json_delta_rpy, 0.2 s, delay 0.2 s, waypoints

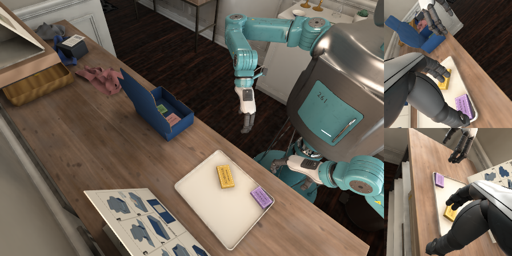R 420 -126 955, 0 -1 -100, 37 93 -1, 80, tips 15 -1 125, 21 94 126, 4 94 125. L 419 133 954, 0 0 -100, -38 93 0, 79, tips 15 0 124, 22 -94 126, 4 -94 126. Base. Camera 838 239 1575, -29 -53 -80, -90 44 3

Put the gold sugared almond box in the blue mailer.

{"right": {"position": {"x": 0.1, "y": -1.0, "z": -0.7}, "rotation": {"roll": 0.1, "pitch": -0.1, "yaw": 0.8}, "grip": 0.82, "thumb": {"thumb_x": 0.1, "thumb_y": 0.4, "thumb_z": 0.0}, "index": {"index_x": -0.1, "index_y": 0.2, "index_z": 0.0}, "middle": {"middle_x": 0.1, "middle_y": -0.5, "middle_z": 0.0}}, "left": {"position": {"x": 0.3, "y": -1.2, "z": -0.1}, "rotation": {"roll": 0.2, "pitch": -0.2, "yaw": -0.7}, "thumb": {"thumb_x": 0.1, "thumb_y": 0.0, "thumb_z": 0.0}, "index": {"index_x": 0.0, "index_y": -0.2, "index_z": 0.0}, "middle": {"middle_x": 0.1, "middle_y": -0.2, "middle_z": 0.0}}, "base": {"forward": -6.2, "left": 31.8, "turn_left": -1.0}}
